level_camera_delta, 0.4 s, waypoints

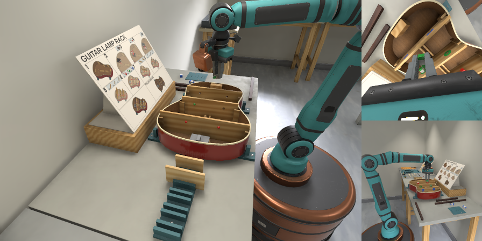R 148 378 828, 4 100 5, 66 1 -75, 15. Camera 549, -1 60 80, 100 2 0

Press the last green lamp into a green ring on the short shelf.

R530527437499439500493
